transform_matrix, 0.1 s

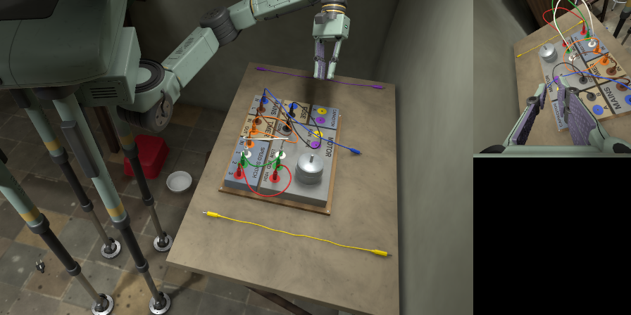R 716 67 232, -16 -66 -73, -75 56 -34, 20. Base. Camera 405 -749 845, 5 65 -76, 100 -8 0
matrix: -0.638 -0.753 -0.161 0.716 -0.497 0.562 -0.661 0.067 0.588 -0.341 -0.733 0.232; gripper: 0.020
base: 0.000 0.000 0.000

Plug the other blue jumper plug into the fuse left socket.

matrix: -0.759 -0.629 -0.170 0.757 -0.469 0.709 -0.527 0.022 0.452 -0.320 -0.833 0.229
